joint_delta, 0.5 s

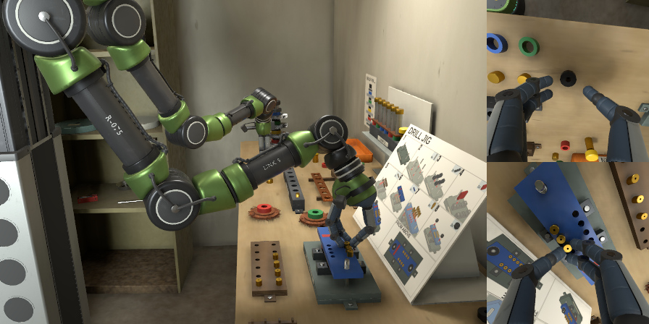R joints -16 21 91 -25 -86 -138, 608 -113 81, -8 3 -100, -86 50 8, 2, tips 0 -12 145, 12 12 147, -12 3 145. L joints 42 26 78 -28 -75 -134, 485 655 58, 1 0 -100, 4 100 0, 45, tips 0 32 145, 12 -31 147, -12 -31 147. Torso joints 666. Base. Camera 372 -987 531, 2 96 -29, 100 -3 -4

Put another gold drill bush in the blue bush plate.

R500500500500500500516t500492500i500507499m500512501 L500500500500500500501t500500500i500500500m500500500 B500500500
